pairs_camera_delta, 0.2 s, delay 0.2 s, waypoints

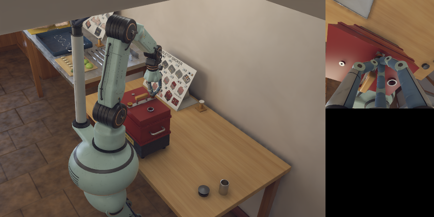R -54 -85 1818, -2 82 58, 53 50 -69, 0, tips 0 -5 147, 8 2 146, -2 6 146. Base. Camera 1301, 2 -82 -58

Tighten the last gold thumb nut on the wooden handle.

position x=+0 y=+0 z=+0 rotation rx=+0.7 ry=-43.3 rz=-30.4 thumb thumb_x=+0 thumb_y=+9 thumb_z=-5 index index_x=-13 index_y=-4 index_z=-7 middle middle_x=+8 middle_y=-10 middle_z=-7 | base forward=+0 left=+0 turn_left=+0.0
